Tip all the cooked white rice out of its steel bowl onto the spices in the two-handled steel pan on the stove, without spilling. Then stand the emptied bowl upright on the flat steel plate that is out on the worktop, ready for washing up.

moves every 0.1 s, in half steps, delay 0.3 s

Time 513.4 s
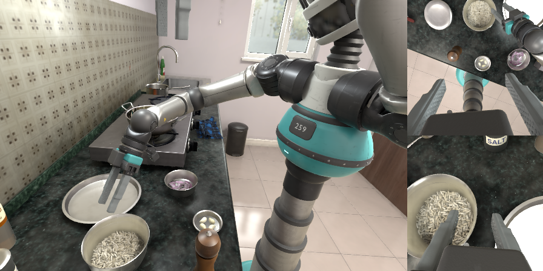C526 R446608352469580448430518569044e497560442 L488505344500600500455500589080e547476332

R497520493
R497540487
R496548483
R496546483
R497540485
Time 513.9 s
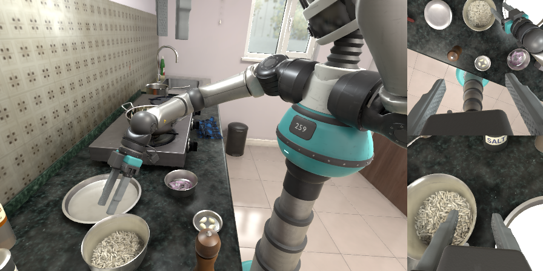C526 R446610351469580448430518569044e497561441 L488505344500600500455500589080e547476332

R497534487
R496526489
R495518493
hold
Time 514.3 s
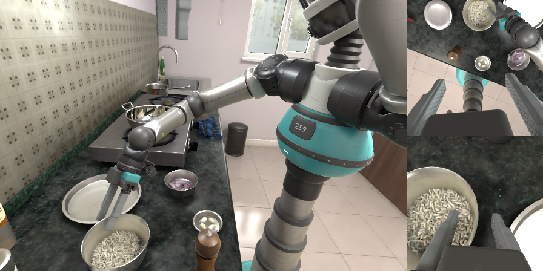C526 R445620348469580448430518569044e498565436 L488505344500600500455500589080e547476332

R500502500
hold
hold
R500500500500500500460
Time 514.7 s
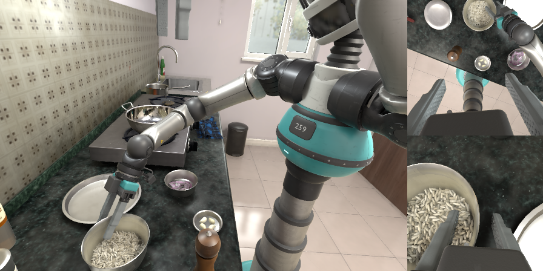C526 R445624346469580448430518569044e498567434 L488505344500600500455500589080e547476332

R500500500500500500460
R500500500500500500462
hold
hold
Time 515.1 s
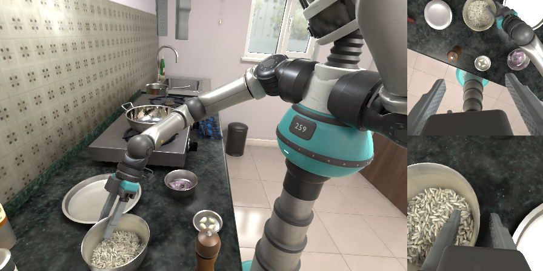C526 R445624346469580448430518569033e498567434 L488505344500600500455500589080e547476332

hold
hold
hold
R500498500
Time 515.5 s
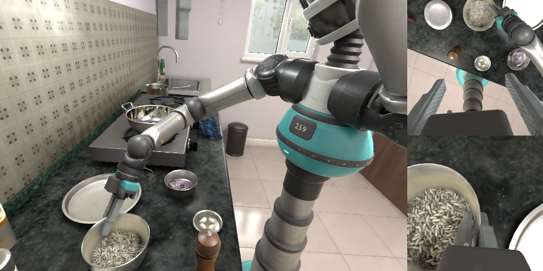C526 R445624346469579448430519569006e498567434 L488505344500600500455500589080e547476332

R500484500
R500464502
R497442503
R498428508
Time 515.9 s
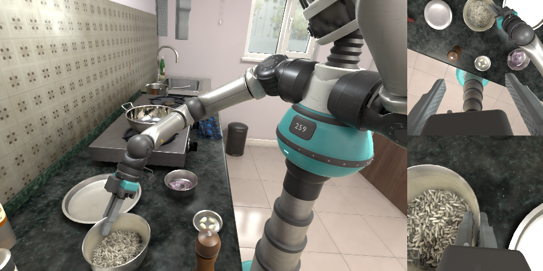C526 R445624346469580448430519569006e498566434 L488505344500600500455500589080e547476332

R501434513
R501448513
R500472508
R500488502
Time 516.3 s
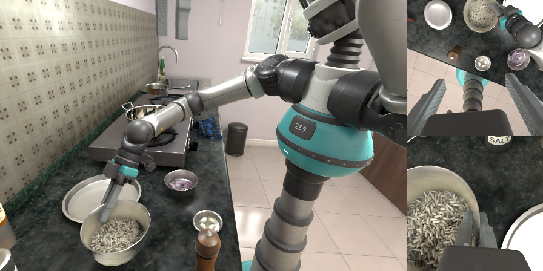C526 R444612348469580448430518569006e496562437 L488505344500600500455500589080e547476332

hold
hold
hold
hold
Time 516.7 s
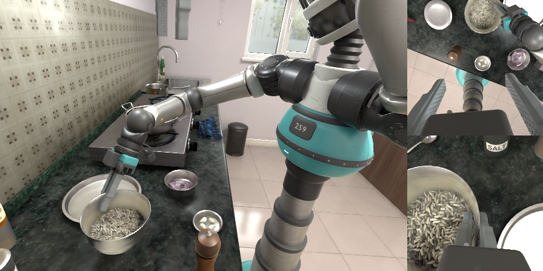C526 R445607349469580448430518569006e496559439 L488505344500600500455500589080e547476332

R506494518498512498500
R512488539497522497500
R517482555497530497500
R519480563497534495500
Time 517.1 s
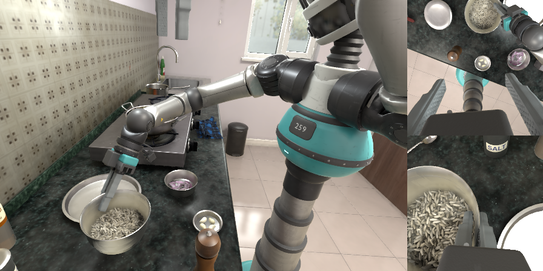C526 R445607349468580449431518570006e496559439 L488505344500600500455500589080e547476332

R519480563497536495500
R519482563499538496500
R517482563499538496500
R515480561499538496500
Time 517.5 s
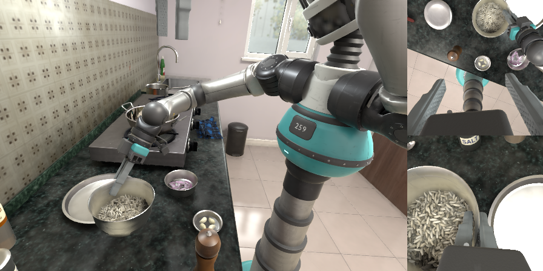C526 R448603362459580456450520584006e499557448 L488505344500600500455500589080e547476332

R514480560499538496500
R514480560498538498500
R512480560496536499500
R512482558496536499500
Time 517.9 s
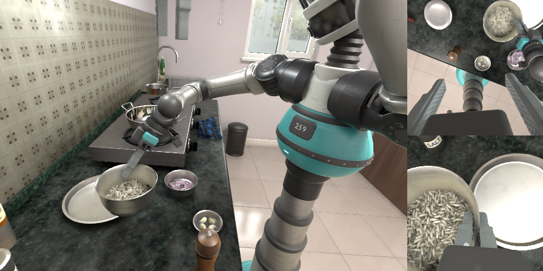C526 R452599376450581470477521595006e503554457 L488505344500600500455500589080e547476332

R510480557497538497500
R510480557493538494500
R510480555489536494500
R511480554487534495500
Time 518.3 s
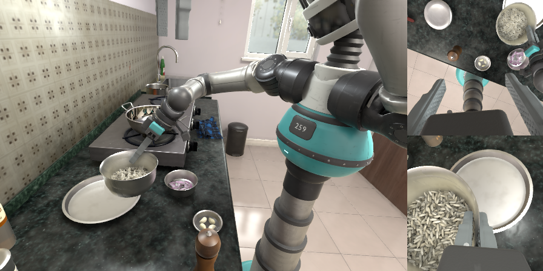C526 R454595389444581484504522597006e506550463 L488505344500600500455500589080e547476332

R512478550485532495500
R513478546481532492500
R509478543479530491500
R509478543477530493500
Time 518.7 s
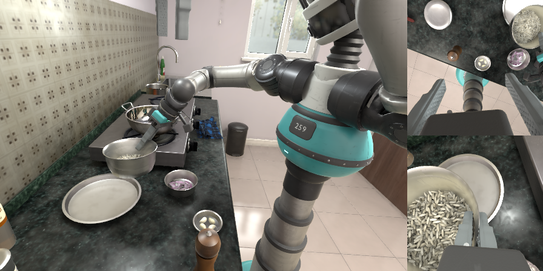C526 R456591401444583493531528591006e510543468 L488505344500600500455500589080e547476332

R510478541477530493500
R510476541477528493500
R508476541477528493500
R508476541477528493500
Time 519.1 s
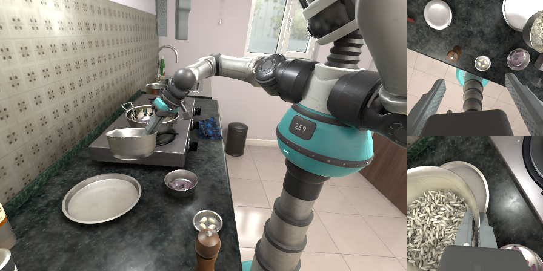C526 R459586412449586493556539573006e518528477 L488505344500600500455500589080e547476332

R506474540475528494500
R503472542475528494500
R503472542475528493500
R503474542477526495500
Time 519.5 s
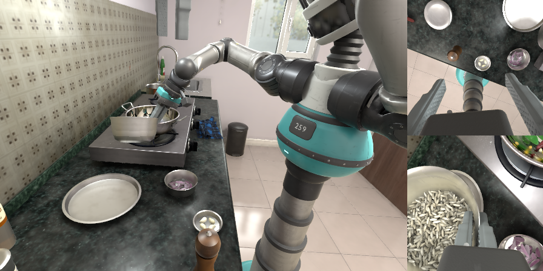C526 R460582420452587489570545555006e526517480 L488505344500600500455500589080e547476332

R501474543477526495500
R501474543475526494500
R499476543474528496500
R499480543474528496500
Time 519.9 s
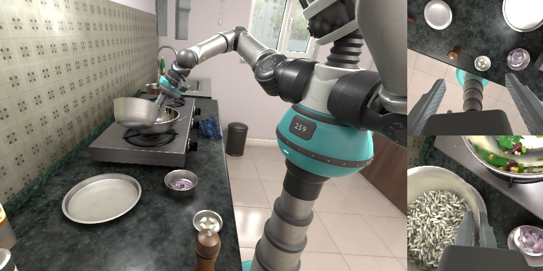C526 R461576429454587483582549530006e536507481 L488505344500600500455500589080e547476332

R497484540473526494500
R496488536472524496500
R496494530472524496500
R495500523472524496500
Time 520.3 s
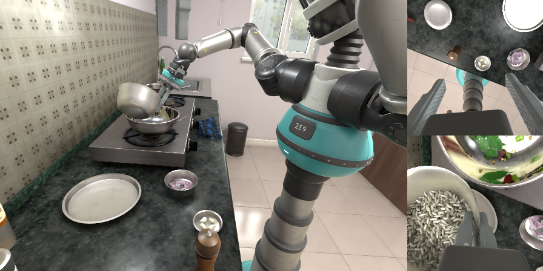C526 R460571438453585476587548502006e545503482 L488505344500600500455500589080e547476332

R494502517472522498500
R493502513472522498500
R494502507470522498500
R495502503469520499500
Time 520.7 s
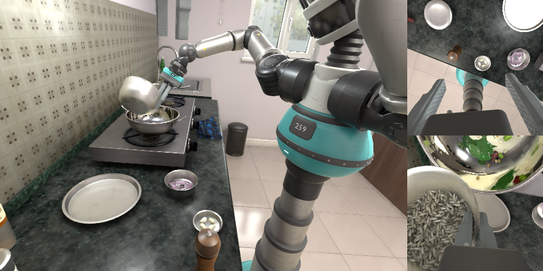C526 R459571445452581467587542476006e550505484 L488505344500600500455500589080e547476332

R493500503471520500500
R493498503471518500500
R496498501471516502500
R496498501473514502500
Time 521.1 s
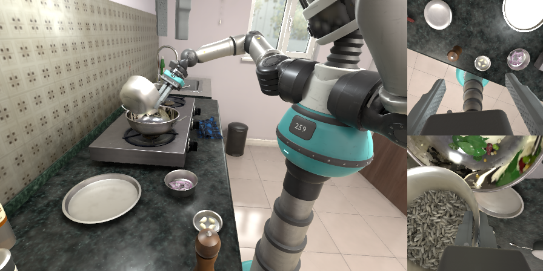C526 R458572446447574458582532453006e552509485 L488505344500600500455500589080e547476332

R497498503475514501500
R497498503475512503500
R499496506475510503500
R501496506475510503500
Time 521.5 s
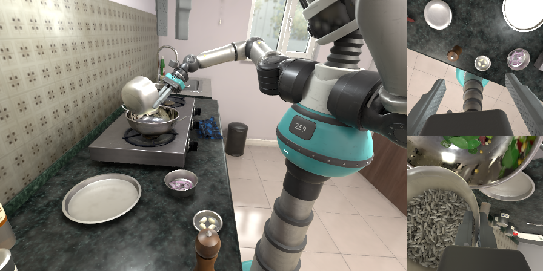C526 R457572447442564450576520438006e555514487 L488505344500600500455500589080e547476332

R503498507474508505500
R504498509472506504500
R508498510472502504500
R510498512474498505500
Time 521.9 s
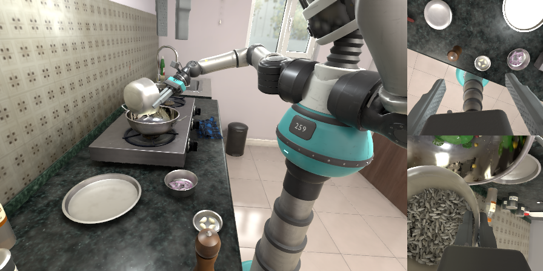C526 R456572448437553443570507429006e558521488 L488505344500600500455500589080e547476332

R514496513475496503500
R514494513475492503500
R515494514475490503500
R515494516475488503500e491540496
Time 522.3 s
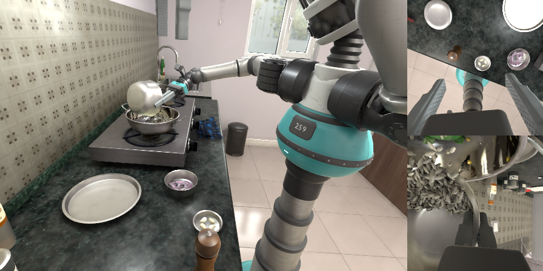C526 R458571450435538434569494428006e562531488 L488505344500600500455500589080e547476332

R515494517477486503500
R515494517477484503500
R515494517477484501500
R515494517477484501500
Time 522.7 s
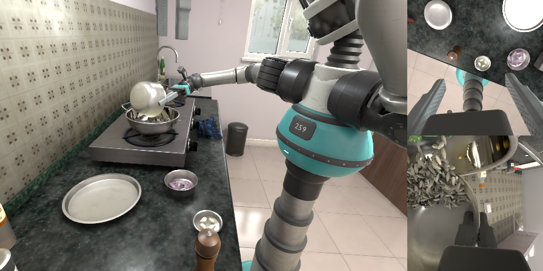C526 R461570454441523423575481437006e561539487 L488505344500600500455500589080e547476332

R512494519477484501500
R512496519480484500500
R511496517482486500500
R507498514485488501500
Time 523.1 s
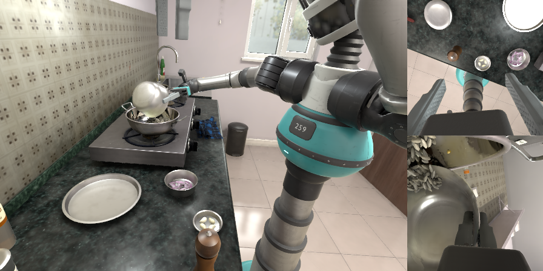C526 R464569458451508413582472451006e555544486 L488505344500600500455500589080e547476332

R504498509
R502498502498498500500
hold
hold
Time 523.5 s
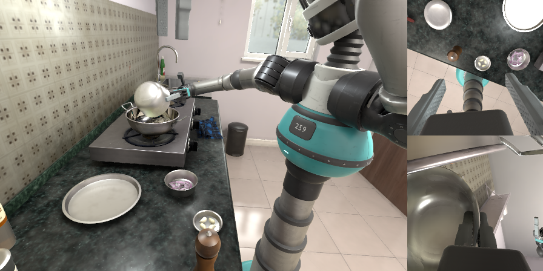C526 R466568462460497409587467463006e545546485 L488505344500600500455500589080e547476332

hold
hold
hold
hold
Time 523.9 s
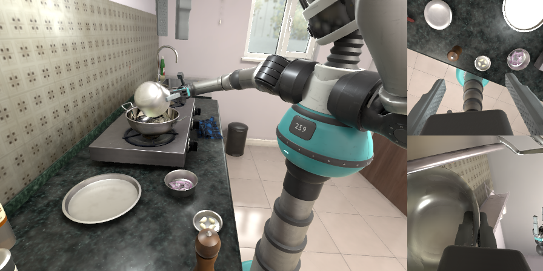C526 R466568462460497409587466463006e544546484 L488505344500600500455500589080e547476332

hold
hold
hold
hold
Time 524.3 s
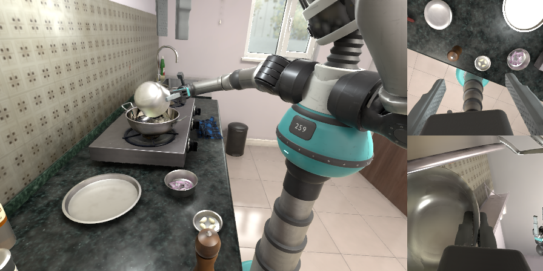C526 R466568462460497409587466463006e544546485 L488505344500600500455500589080e547476332

hold
hold
hold
hold
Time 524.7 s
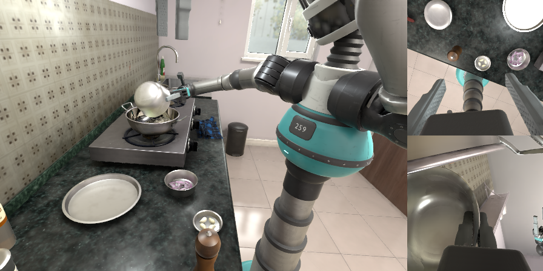C526 R466568462460497409587466463006e545546485 L488505344500600500455500589080e547476332

hold
hold
hold
hold
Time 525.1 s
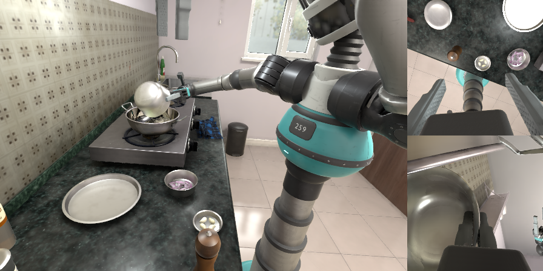C526 R466568462460497409587466463006e545546485 L488505344500600500455500589080e547476332

hold
hold
hold
hold
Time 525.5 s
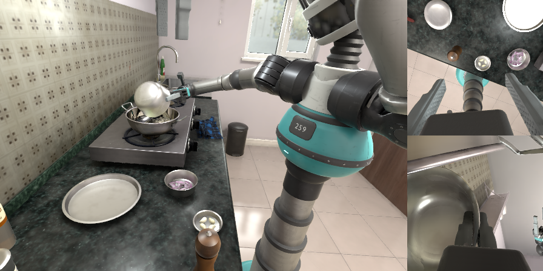C526 R466568462460497409587466463006e545546485 L488505344500600500455500589080e547476332

hold
hold
hold
hold
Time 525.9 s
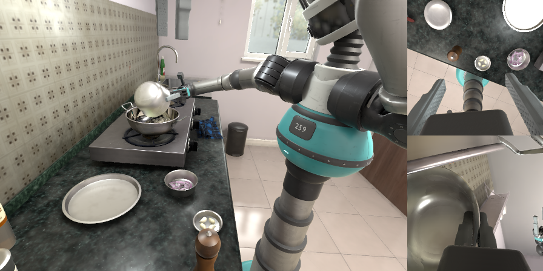C526 R466568462460497409587466463006e545546485 L488505344500600500455500589080e547476332

hold
hold
hold
hold
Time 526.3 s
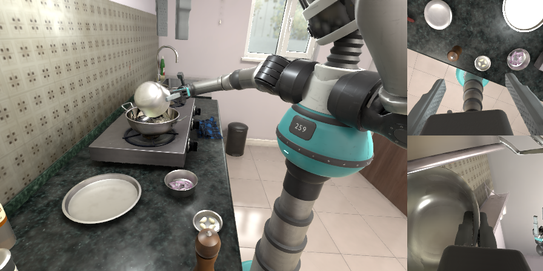C526 R466568462460497409587466463006e545546485 L488505344500600500455500589080e547476332

hold
hold
hold
hold
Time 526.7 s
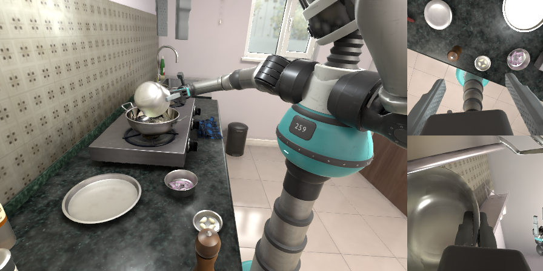C526 R466568462460497409587466463006e545546485 L488505344500600500455500589080e547476332

hold
hold
hold
hold
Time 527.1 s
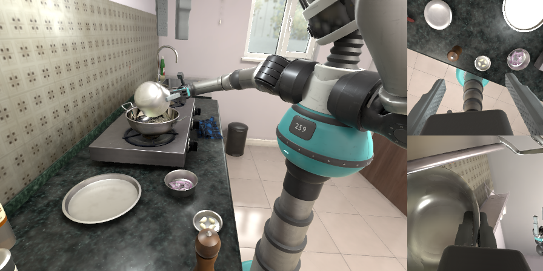C526 R466568462460497409587466463006e545546485 L488505344500600500455500589080e547476332

hold
hold
R497494493510498500500
R493490486523496499500
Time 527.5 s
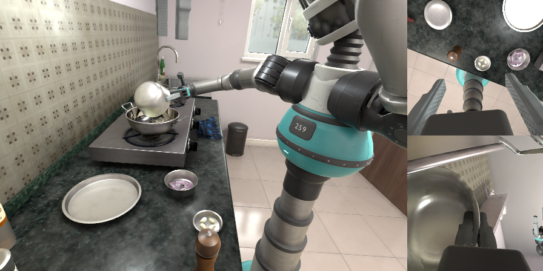C526 R466568462460497409587466463006e545546485 L488505344500600500455500589080e547476332

R492488480531496499500
R492486480533496499500
R494488482535494499500
R494490480534492501500
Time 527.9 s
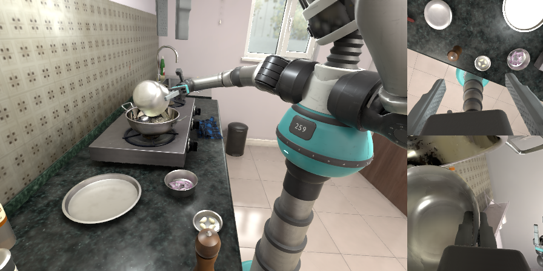C526 R465567460462508408587470461006e545543485 L488505344500600500455500589080e547476332

R496490481534492501500
R498492483534492503500
R498494483534492503500
R496496481534492505500
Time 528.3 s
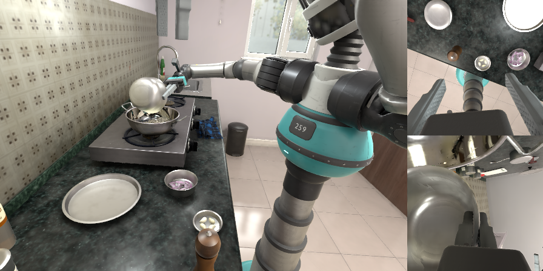C526 R464565455466532412589480459006e547536487 L488505344500600500455500589080e547476332

R494498478536490506500
R493498474536488506500
R491500467534488505500
R486502460531488507500
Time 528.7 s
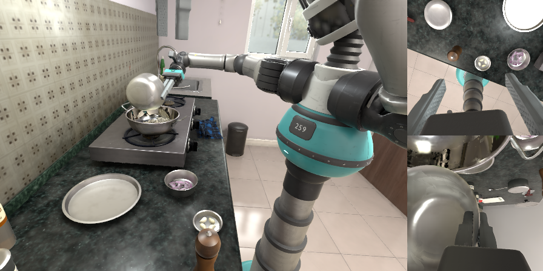C526 R463564451470554421592493461006e547531487 L488505344500600500455500589080e547476332

R484506453531488509500
R484508451533488509500
R482512451533486509500
R482518451533486509500
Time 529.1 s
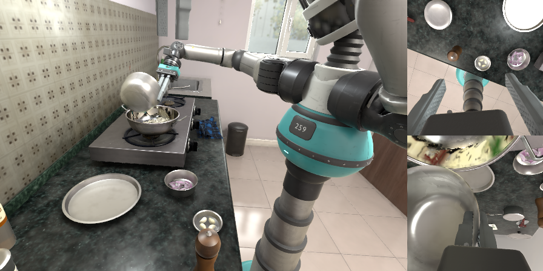C526 R461564443475572435595506470006e544527487 L488505344500600500455500589080e547476332

R482524451531486509500
R482530453531484509500
R481536455531484509500
R481538457530484511500
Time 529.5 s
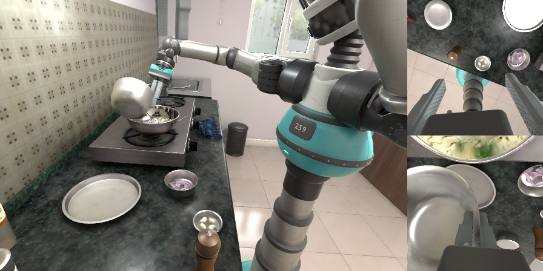C526 R457568433475585453597519483006e536525485 L488505344500600500455500589080e547476332

R482542459530484511500
R484544462530484511500
R482546461530482511500
R481546463530482511500
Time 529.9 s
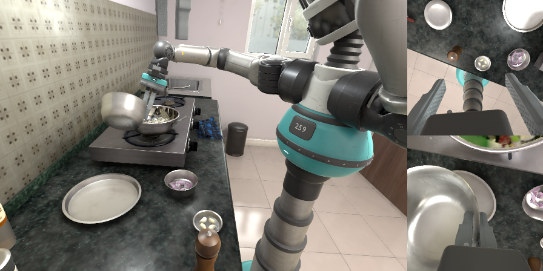C526 R453576423474592472596527500006e524526480 L488505344500600500455500589080e547476332

R481546465530482511500
R481546465530482511500e448516456
R481546467528482510500e451514453
R478542469528480510500
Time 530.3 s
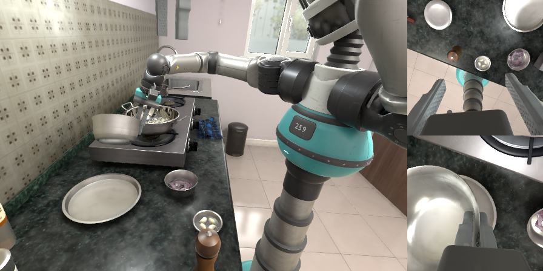C526 R449588414469595493592532523006e510531470 L488505344500600500455500589080e547476332

R478542471528480510500
R479540473528482510500
R481538473527482510500
R482536478525484509500
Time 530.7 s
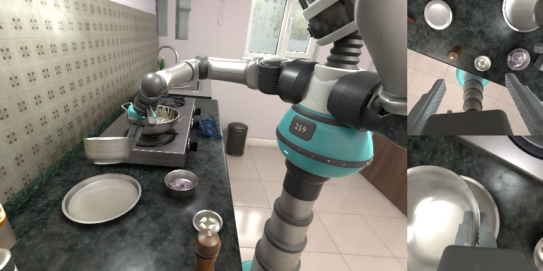C526 R445597407463593507586531541006e502534462 L488505344500600500455500589080e547476332

R483534482523484509500
R486534487519486508500
R490536492517488508500
R491540494515490505500
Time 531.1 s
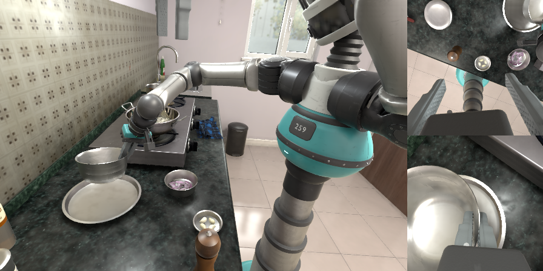C526 R441606402455587520577527557006e495539451 L488505344500600500455500589080e547476332

R495542497509492504500
R496542499505496503500
R500536500502498500500
R500528498
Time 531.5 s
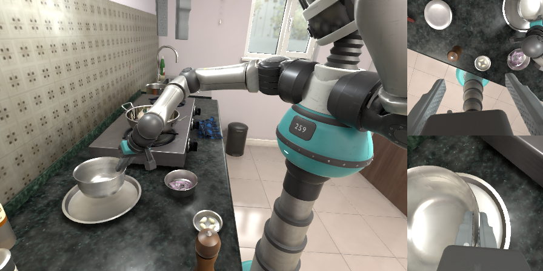C526 R438614400449582527571522567006e492543444 L488505344500600500455500589080e547476332

R500520500
R500514500
hold
hold
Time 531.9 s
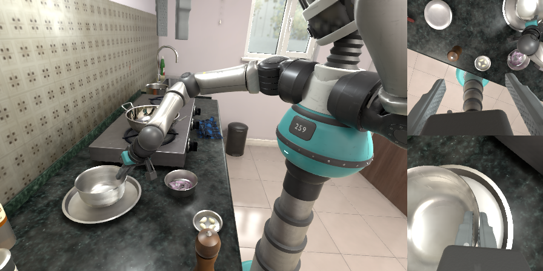C526 R438622400448581527569522569006e492547442 L488505344500600500455500589080e547476332

hold
hold
hold
R500500500
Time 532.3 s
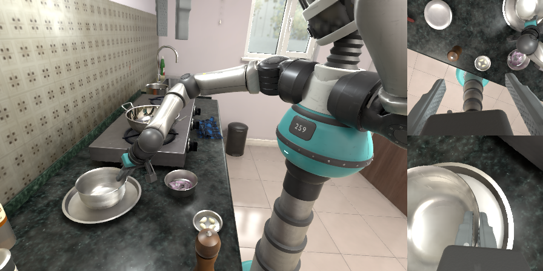C526 R438623400448581527569522569006e492548441 L488505344500600500455500589080e547476332

R500504500
R500506500
R500508500
R500500500
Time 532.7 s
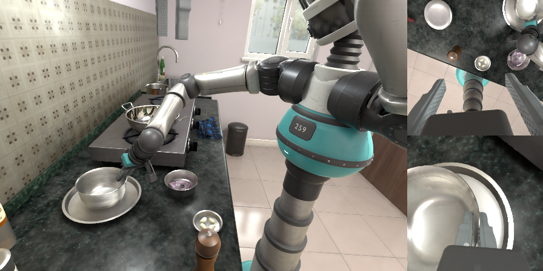C526 R438623400448581527570522569006e492548441 L488505344500600500455500589080e547476332

hold
hold
hold
hold
